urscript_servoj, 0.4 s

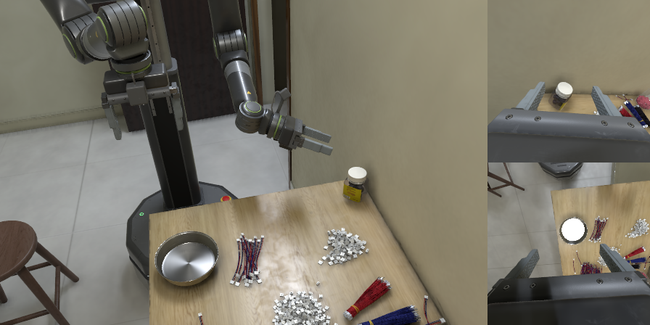R joints 56 -18 62 -6 -116 24, 599 27 1120, 0 0 -100, 0 100 0, 110. L joints 2 3 76 -72 -65 -67, 475 438 909, 37 87 -32, 91 -28 30, 84. Torso joints 905. Camera 1336 126 1583, -78 9 -62, 17 98 -8
servoj([0.9756, -0.3204, 1.0896, -0.0963, -2.0224, 0.4236]) # right
rq_move(0) # right
servoj([0.0384, 0.0527, 1.3314, -1.2491, -1.1261, -1.1749]) # left
rq_move(60) # left
set_torso([0.905])

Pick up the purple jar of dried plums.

servoj([0.0493, 0.0692, 1.2179, -1.4016, -1.0615, -1.2752]) # left
